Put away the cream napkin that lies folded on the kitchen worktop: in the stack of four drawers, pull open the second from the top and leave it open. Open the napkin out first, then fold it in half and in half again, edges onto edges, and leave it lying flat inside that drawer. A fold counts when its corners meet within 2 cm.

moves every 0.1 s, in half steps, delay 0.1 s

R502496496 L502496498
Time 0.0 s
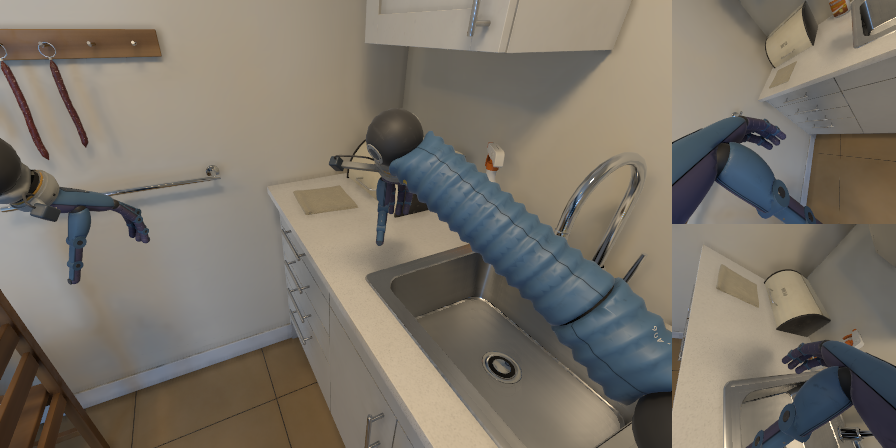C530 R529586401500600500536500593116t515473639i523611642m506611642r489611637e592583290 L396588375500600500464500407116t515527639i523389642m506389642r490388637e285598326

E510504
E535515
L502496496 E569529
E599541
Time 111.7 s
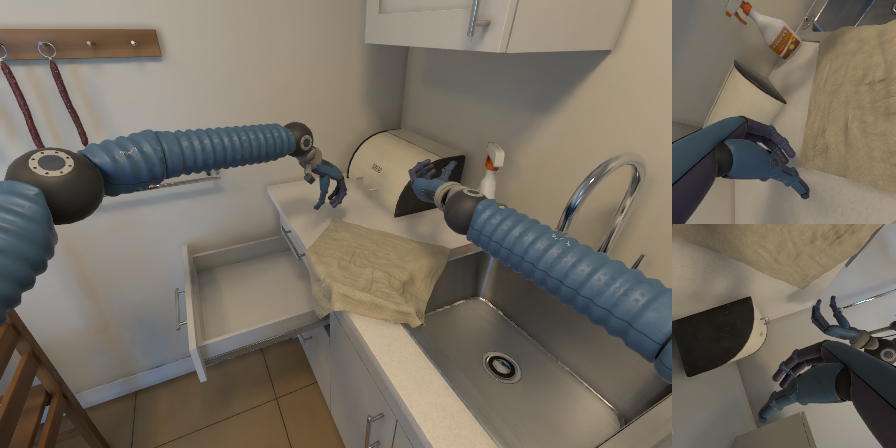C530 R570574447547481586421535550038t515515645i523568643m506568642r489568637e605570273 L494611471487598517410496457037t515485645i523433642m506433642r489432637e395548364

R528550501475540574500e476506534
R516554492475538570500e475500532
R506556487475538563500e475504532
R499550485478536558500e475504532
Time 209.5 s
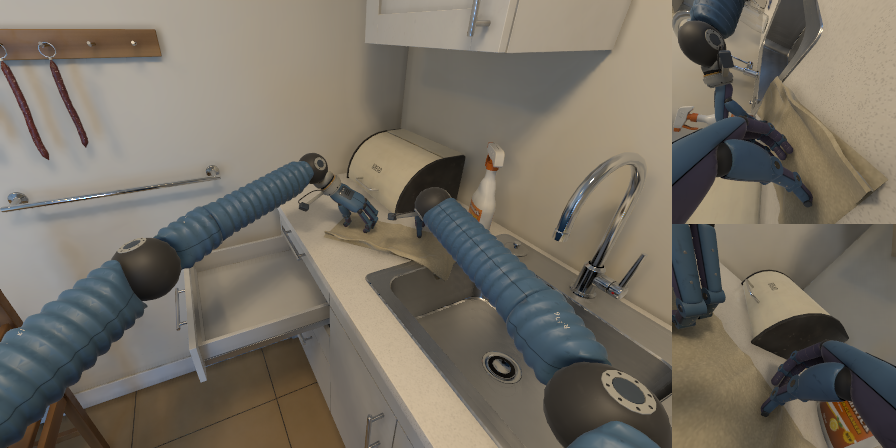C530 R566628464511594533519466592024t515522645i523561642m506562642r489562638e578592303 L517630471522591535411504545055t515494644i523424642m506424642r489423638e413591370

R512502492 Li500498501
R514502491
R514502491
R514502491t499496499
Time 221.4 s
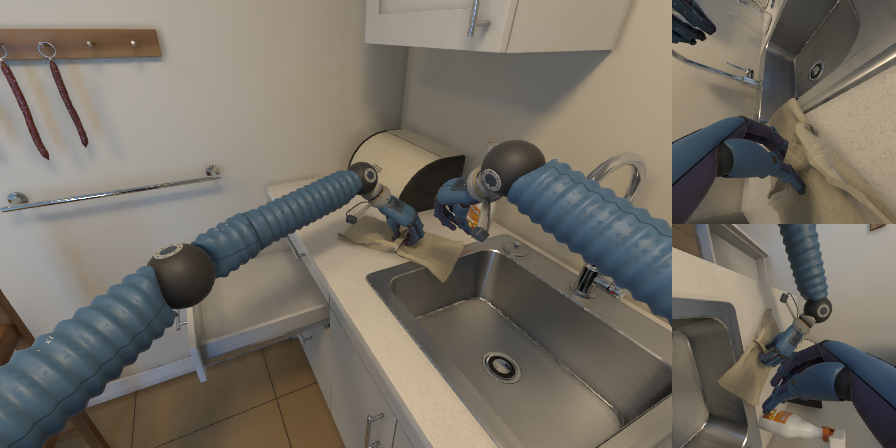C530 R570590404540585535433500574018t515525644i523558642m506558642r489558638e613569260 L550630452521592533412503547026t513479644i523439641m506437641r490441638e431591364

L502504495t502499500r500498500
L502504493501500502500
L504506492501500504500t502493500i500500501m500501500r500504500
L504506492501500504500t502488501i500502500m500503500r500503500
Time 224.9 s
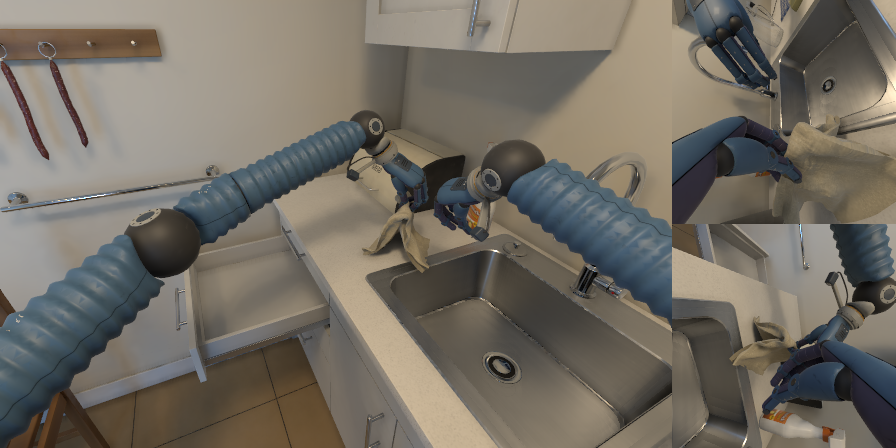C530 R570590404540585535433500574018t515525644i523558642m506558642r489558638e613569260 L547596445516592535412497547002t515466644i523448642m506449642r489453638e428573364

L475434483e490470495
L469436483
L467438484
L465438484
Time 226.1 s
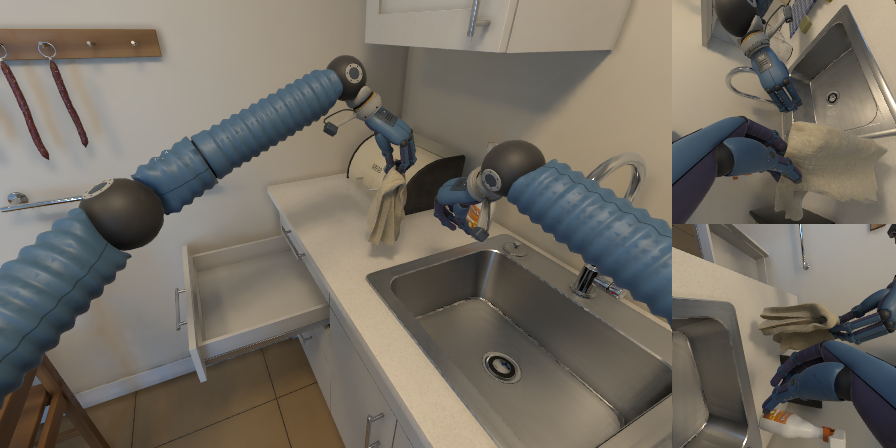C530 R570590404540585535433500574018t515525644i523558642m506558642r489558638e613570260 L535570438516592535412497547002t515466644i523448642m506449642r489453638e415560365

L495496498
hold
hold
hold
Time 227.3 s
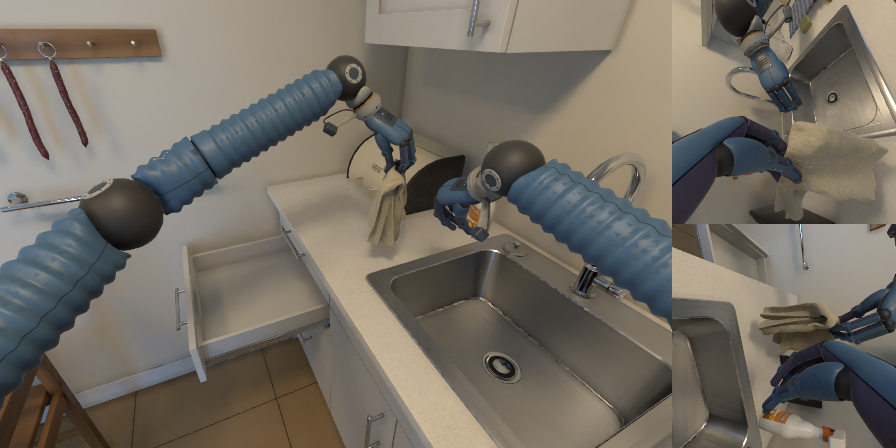C530 R570590404540585535433500574018t515525644i523558642m506558642r489558638e613569260 L535570438516592535412497547002t515466644i523448642m506449642r489453638e414560365

hold
hold
L482496502499494498500e494498502
L465496508501486497500
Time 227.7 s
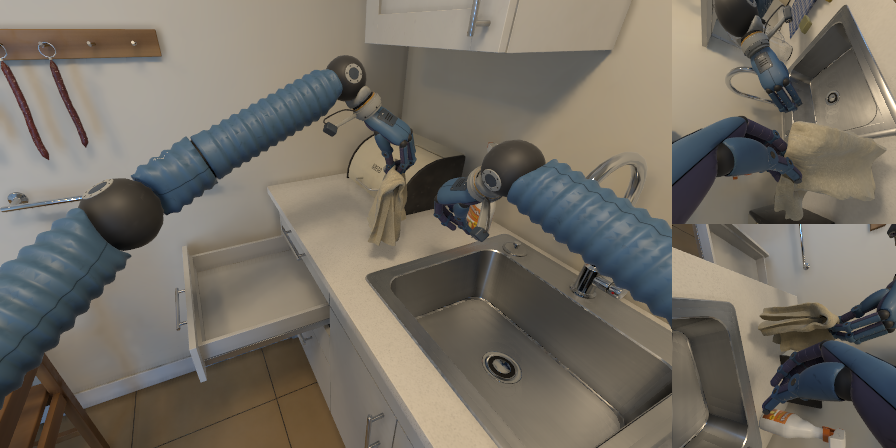C530 R570590404540585535433500574018t515525644i523558642m506558642r489558638e613569260 L535570438516592535412497547002t515466644i523448642m506449642r489453638e414560365

L441496514501478496500t501493499i499504498
L429498516499470496500t501494500
L419500522499466496500
L419498522499464496500t501492500i500505499m499503499e426498506
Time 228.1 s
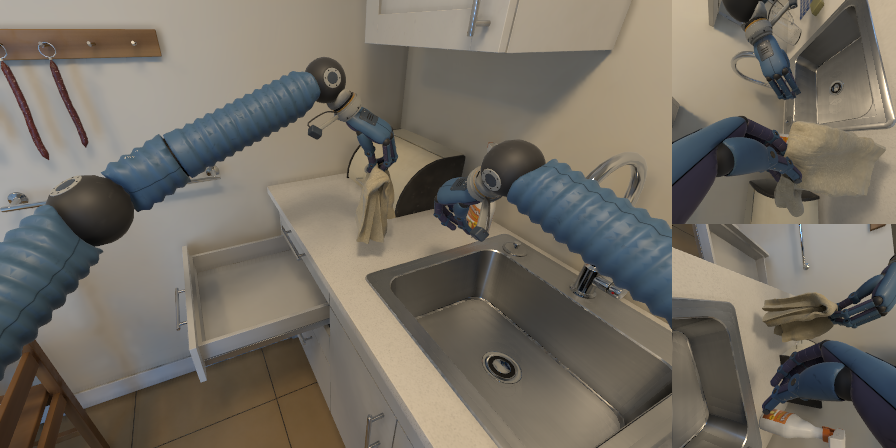C530 R570590404540585535433500574018t515525644i523558642m506558642r489558638e613570260 L522570442511592538405499530002t515465644i523448642m506449642r489453638e401560368

L419500522498464494500t501491499i499506498e425494503
L419496522498464494500t501489499
L417502522499464496500t501488499i499507497m500504498
L417498524499464496500t501486499i499508497
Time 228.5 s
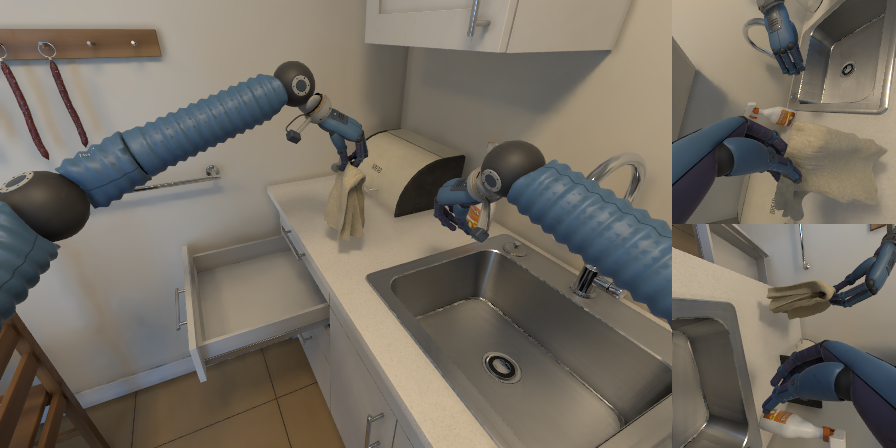C530 R570590404540585535433500574018t515525644i523558642m506558642r489558638e613570260 L505571447504592539400503504002t515465644i523448643m506449643r489453638e383558368

L417498522499464496500e443492494
R497496497 L417498522499464496500t501486498e447492493
L419498524499464496500t501488498i498507497e451496492
L422508525499466496500t501490498i499506497e455500492
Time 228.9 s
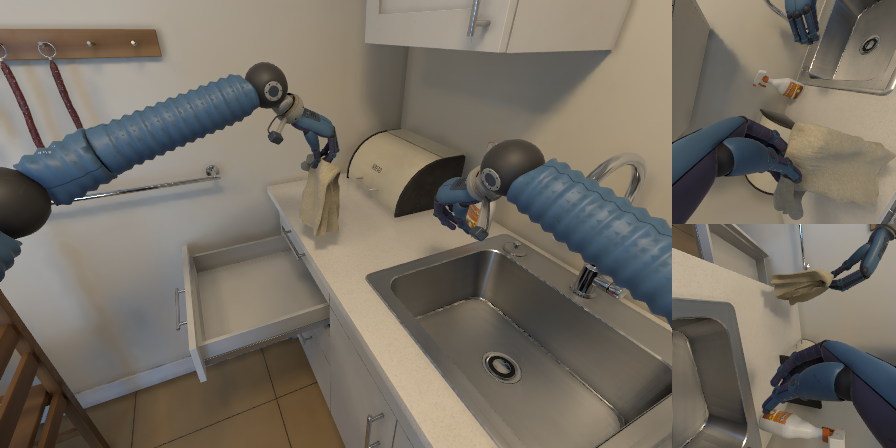C530 R570589404540585536433500574018t515525644i523558642m506558642r489558638e613569260 L487571452496592538403505477002t515465644i523448643m506449642r489453638e368556366

L424510526501466496500t501494500i499504499m500503499r500502500
L425510528501464496500
L425512528501464497500
L428518529501464497500i499505498r500501499e470506493
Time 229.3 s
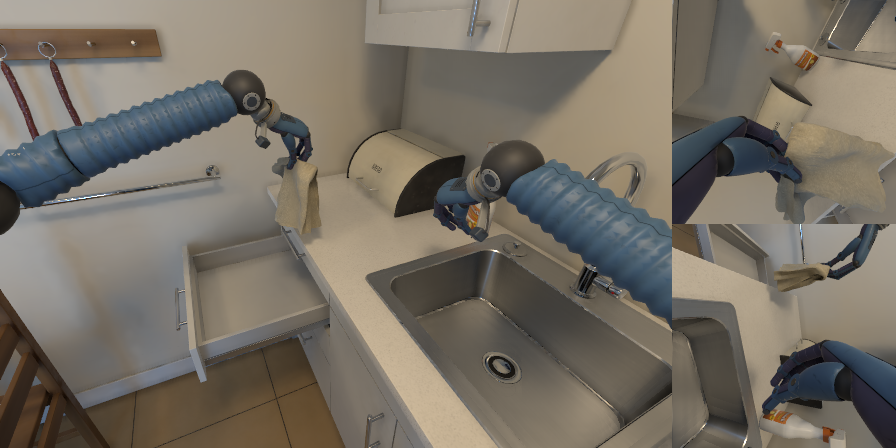C530 R570590404540585535433500574018t515525644i523558642m506558642r489558638e613570260 L471574458490593536412508453002t515466644i523448643m506449642r489454638e357556364

L428522531503464497500e472502493
L430524530503464497500
L431524532503464497500
L433526533503464497500
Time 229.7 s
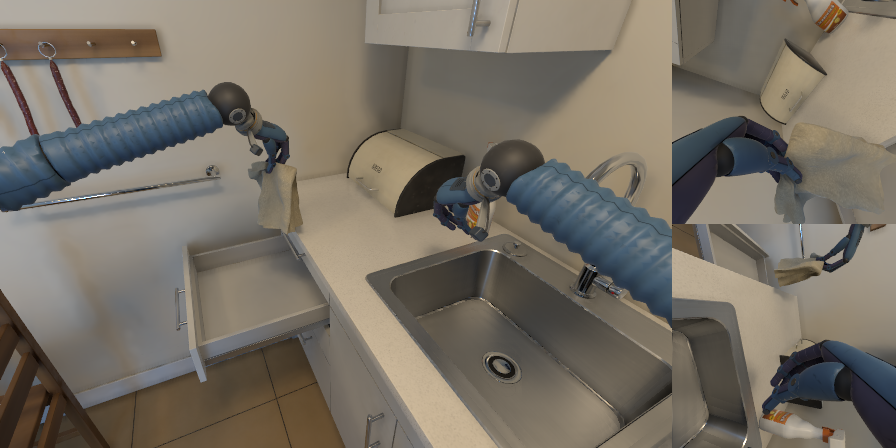C530 R570590404540585535433500574018t515525644i523558642m506558642r489558638e613569260 L456580465483593533428511432002t515466644i523449643m506449642r489454638e349556362

L433528533503464497500e489512499
L433528532503464497500e492512501
L433526532503464497500e494510500
L431526532503464497500e496512501
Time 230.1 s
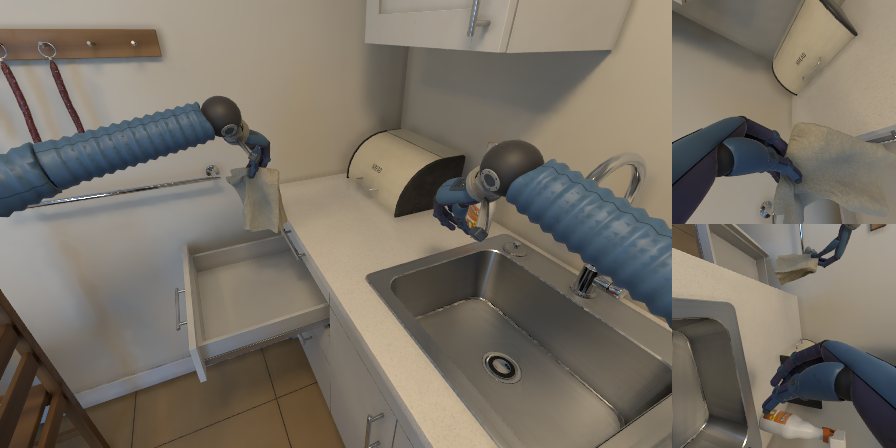C530 R570590404540585535433500574018t515525644i523558642m506558642r489558638e613569260 L441587472477593530449515415002t515466644i523449643m506449642r489454638e344558361

L433528533505464496500e502516506
L436534535503464497500e506518506
L440538535504464499500t501492499
L440544535504464499500t500493499
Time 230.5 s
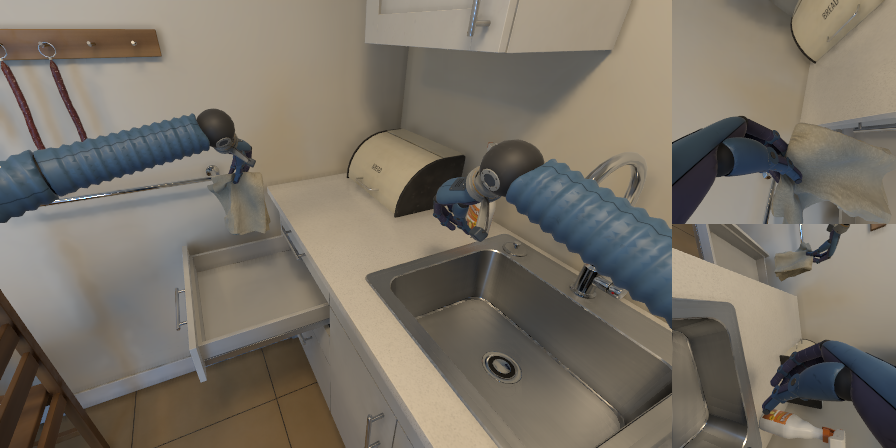C530 R570590404540585535433500574018t515525644i523558642m506558642r489558638e613570260 L427594480473593525474518405002t515466644i523449643m506449642r489454638e342560361

L445552538506464498500t501492499
L449558541506464498500t501493500e531528517
L455568541506464500500t501492500e540528518
L457572540506466500500t501491499i499505497
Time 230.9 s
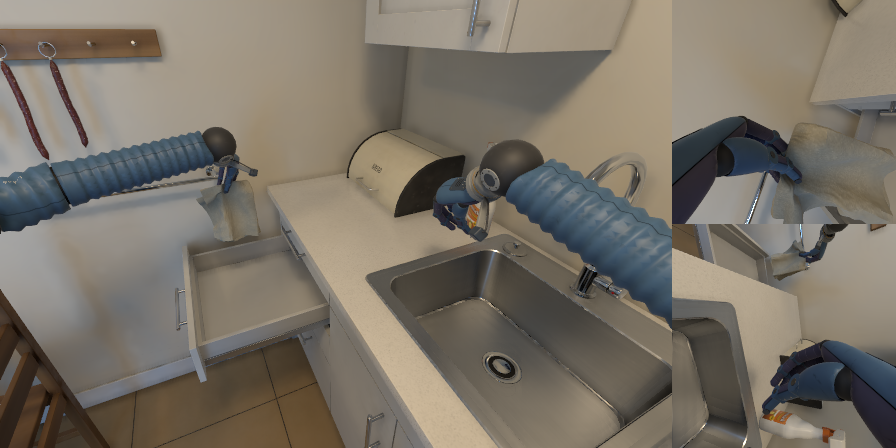C530 R570590404540585535433500574018t515525644i523558642m506558642r489558638e613569260 L415606489468593520500521402002t515466644i523449643m506449642r489454638e345565363

L463582540506468500500t501489499i499506497m500503498
L466580541506468500500t501491499
L470578536504470501500t501489499e562548521
L476574529504476501500t501488499i499507497m500504498e559544518
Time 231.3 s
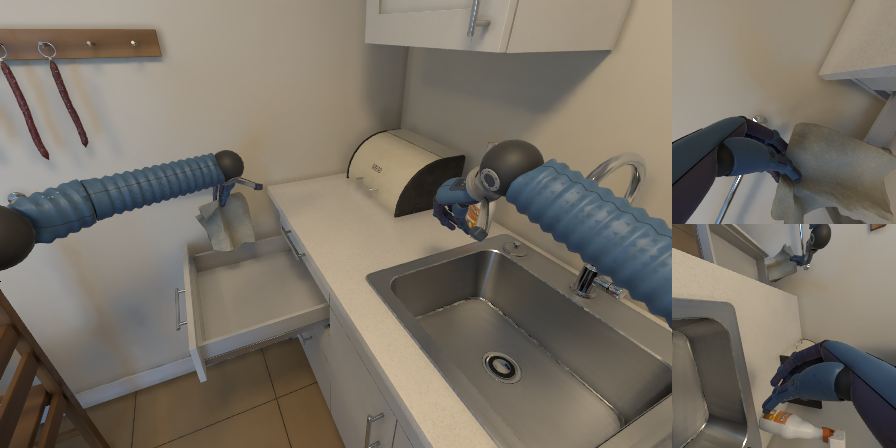C530 R570590404540585535433500574018t515525644i523558642m506558642r489558638e613569260 L407624498464592515523524406002t515465644i523448642m506449642r489454638e353573367

L484566520504482501500t501486499i498508497e555542517
L490562514503488501500t501485499m500505498e549540515
L495558510500490500500t501490499i498506497m500504498
L496558508500492500500t501494499i499505498m500503499
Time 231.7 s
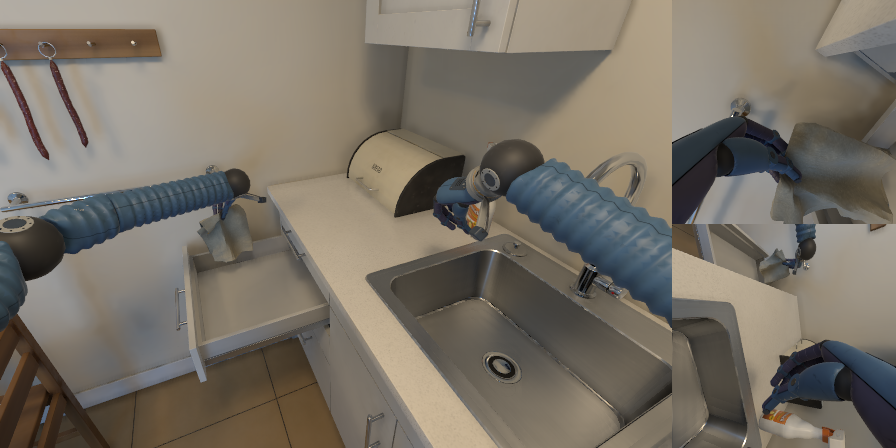C530 R570589404540585535433500574018t515525644i523558642m506558642r489558638e613569260 L403639502462592512535526410002t514465644i523448643m506449642r489454638e361580370

L498550505500494500500
L499538503502496499500
L498520501
hold
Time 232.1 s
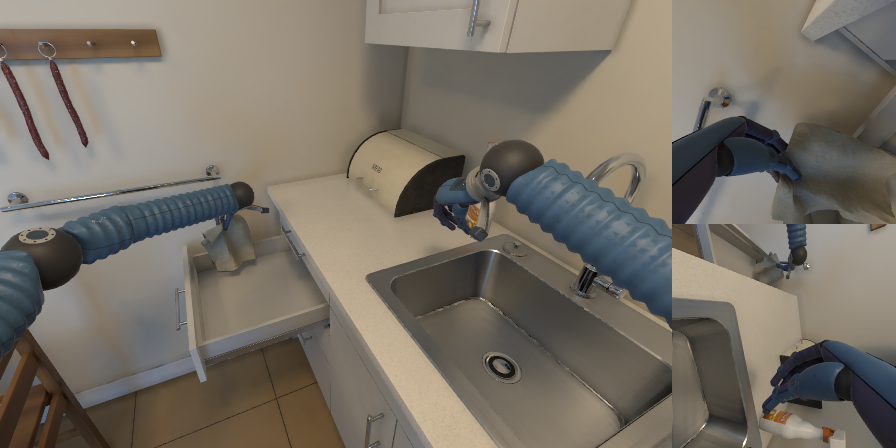C530 R570590404540585535433500574018t515525644i523558642m506558642r489558638e613569260 L403650504462592510539526412002t515465643i523448642m507449643r489454638e366587371

hold
L501496496
hold
hold
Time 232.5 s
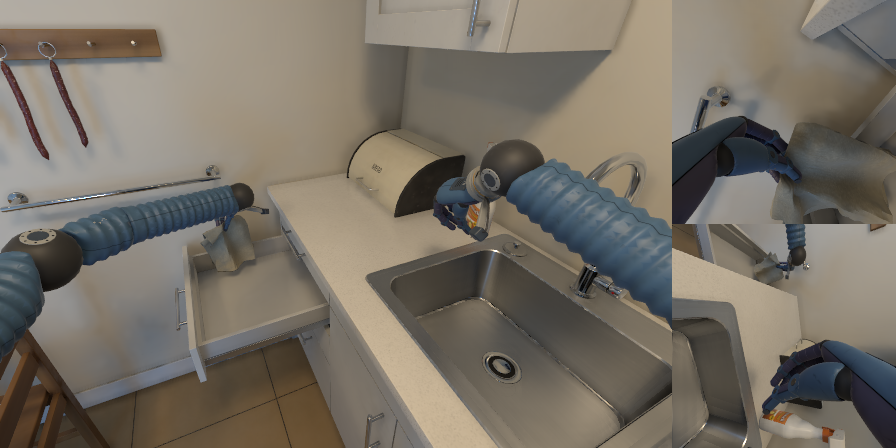C530 R570590404540585535433500574018t515525644i523558642m506558642r489558638e613569260 L403650504462592511539526412002t515465643i523448642m507449643r489454638e366587371

hold
R499496498
hold
hold
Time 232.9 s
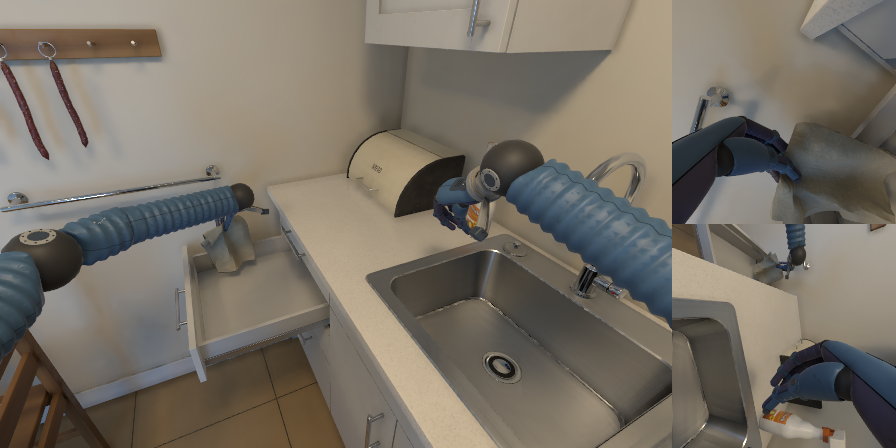C530 R570590404540585535433500574018t515525644i523558642m506558642r489558638e613569260 L403650504462592511539526412002t515465643i523448642m507449643r489454638e366587371

hold
hold
hold
hold
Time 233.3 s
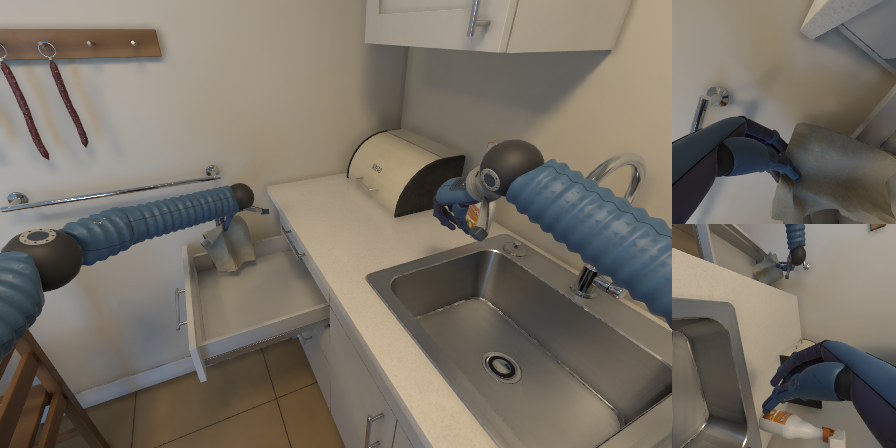C530 R570590404540585535433500574018t515525644i523558642m506558642r489558638e613569260 L403650504462592511539526412002t515465643i523448642m507449643r489454638e366587371

hold
L501510496
L501526491
L501538489499500503500
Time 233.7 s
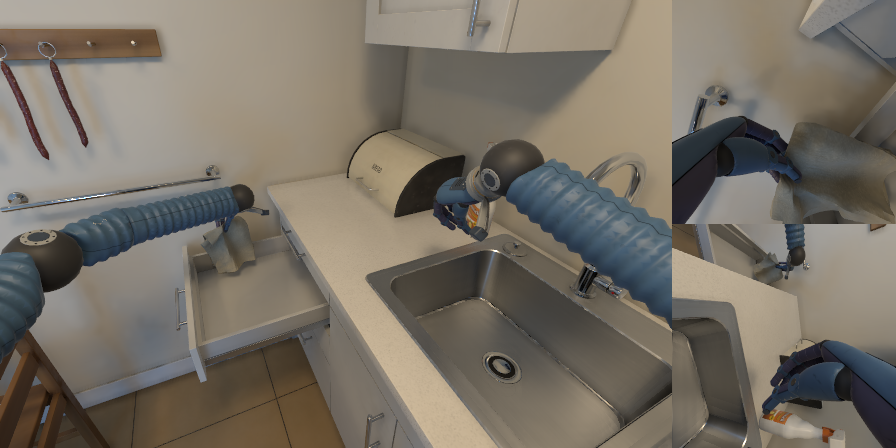C530 R570590404540585535433500574018t515525644i523558642m506558642r489558638e613569260 L403652503462592511539526412002t515465643i523448642m507449643r489454638e366588371

L502538487
L506536479e512520504
L509532471e505514502
L512528468
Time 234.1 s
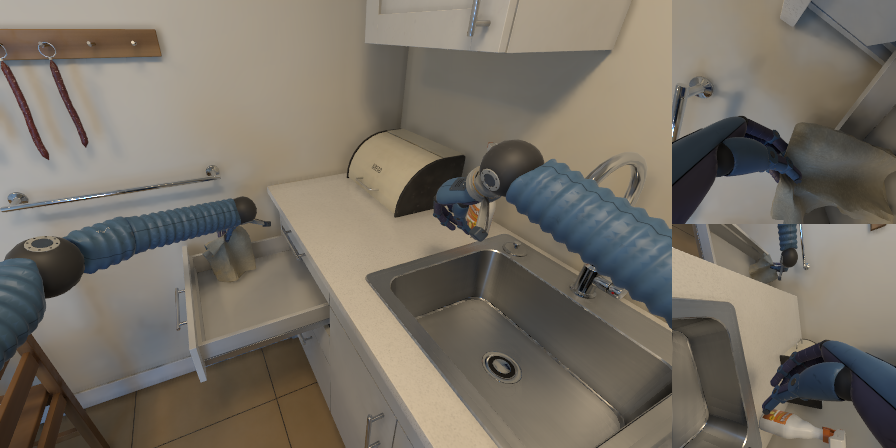C530 R570590405540585535433500574018t515525644i523558642m506558642r489558638e613570260 L404661500461592510539526411002t515465643i523448642m507449643r489454638e365591371

L514528466
L514528466
L514526466
L514526466
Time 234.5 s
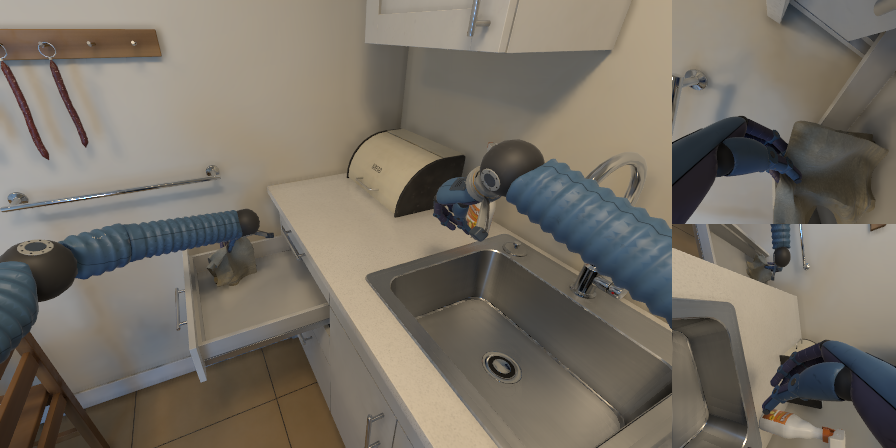C530 R570590404540585535433500574018t515525644i523558642m506558642r489558638e613569260 L407668493461592510538526411002t515465643i523448642m507449643r489454638e362593370

L515526465
L515524465
L515524465e507512502
L513526464e507512502
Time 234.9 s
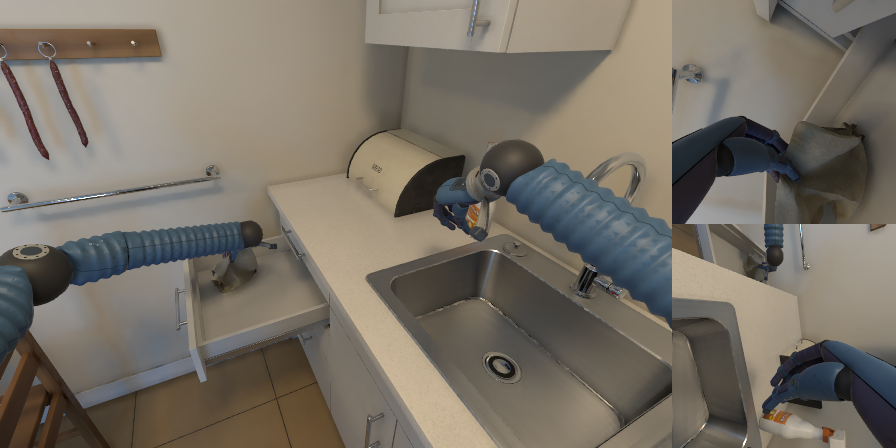C530 R570590404540585535433500574018t515525644i523558642m506558642r489558638e613569260 L410674487461592511538526411002t515465643i523448642m507449643r489454638e359595370

L514526466e507516502
L512526466e507518502
L514528466
L514524466
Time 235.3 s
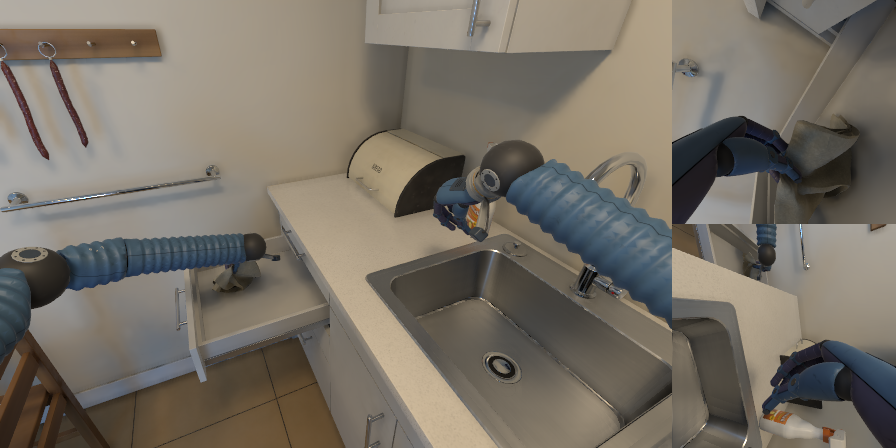C530 R570590404540585535433500574018t515525644i523558642m506558642r489558638e613570260 L413680480461592510538526411002t515465643i523448642m507449643r489454638e358596370

L514526466
L514524468
L513522470
L513520470
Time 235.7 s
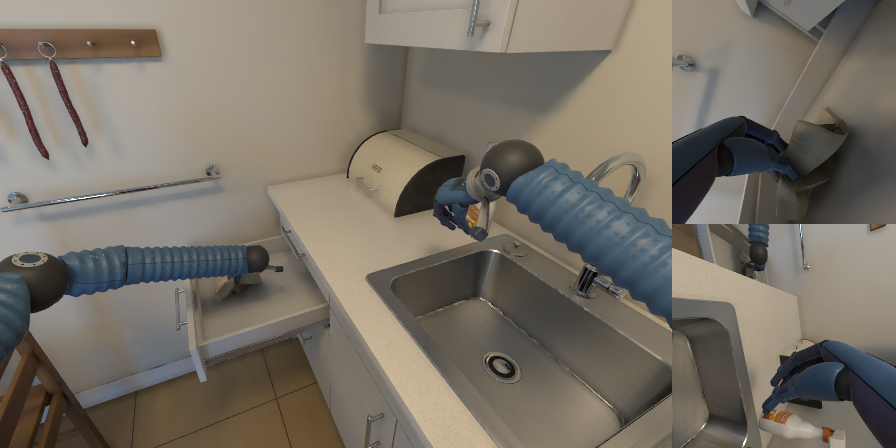C530 R570590404540585535433500574018t515525644i523558642m506558642r489558638e613569260 L416686473461592510538526411002t515465643i523448642m507449643r489454638e356599369

L511520471
L511520471e514514504
L510520473e513510502
L511518475
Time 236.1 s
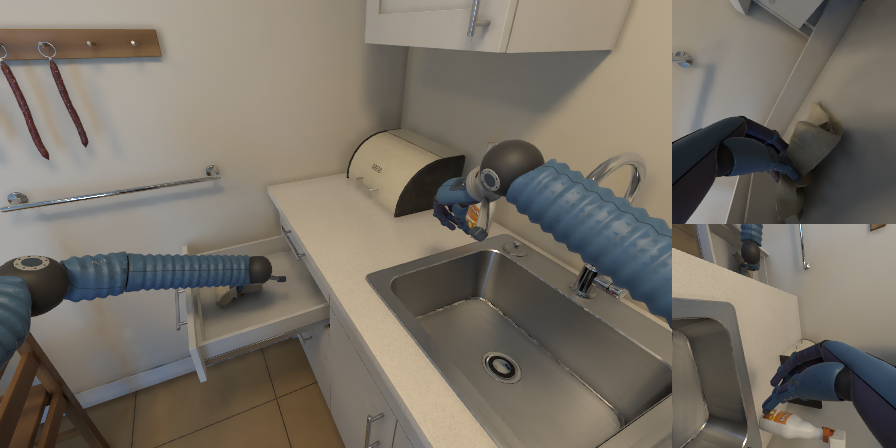C530 R570590404540585535433500574018t515525644i523558642m506558642r489558638e613569260 L418692467461592510538526411002t515465643i523448642m507449643r489454638e356601369

L511514475
L507508483
hold
L499498498
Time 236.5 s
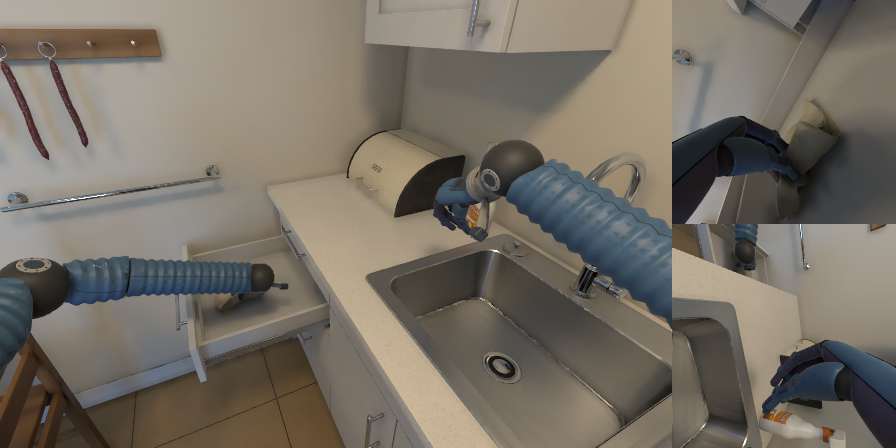C530 R570590404540585535433500574018t515525644i523558642m506558642r489558638e613569260 L420695463461592510538526411002t515465643i523448642m507449643r489454638e356602369

hold
L499496498
hold
L502494499
hold
L502494499
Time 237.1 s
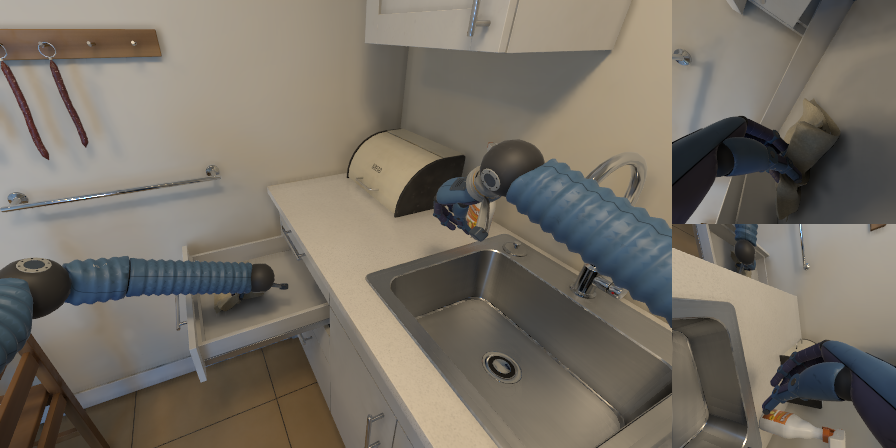C530 R570590404540585535433500574018t515525644i523558642m506558642r489558638e613569260 L420695463461592510538526411002t515465643i523448642m507449643r489454638e356602369

hold
hold
hold
L501498496503500497500
L501502491506500494500
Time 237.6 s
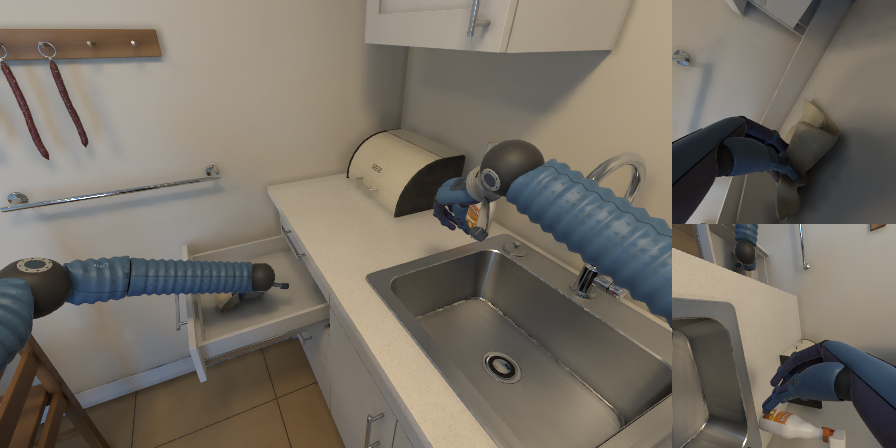C530 R570590404540585535433500574018t515525644i523558642m506558642r489558638e613569260 L420695464462592510539526411002t515465643i523448642m507449643r489454638e356602369

L500504487508502493500
L499502485508502493500
L500502487508502493500
L501502491508502493500
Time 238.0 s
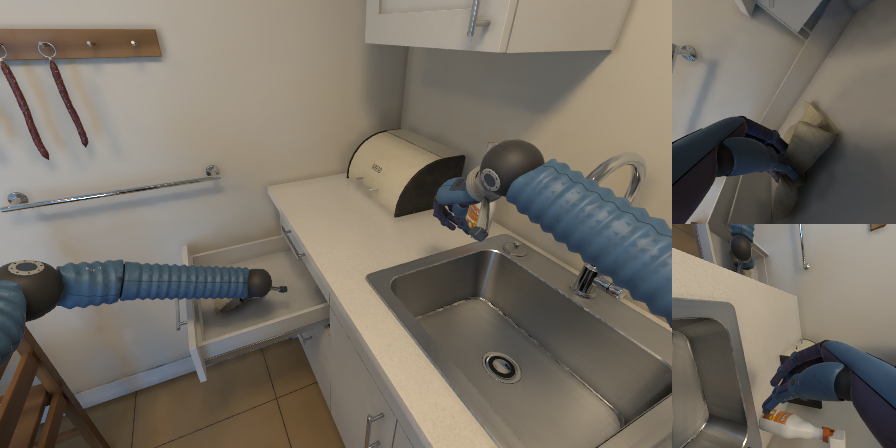C530 R570590404540585535433500574018t515525644i523558642m506558642r489558638e613569260 L421696462466593516539529413002t515465643i523448642m507449643r489454638e353603368

hold
hold
L499496498
hold
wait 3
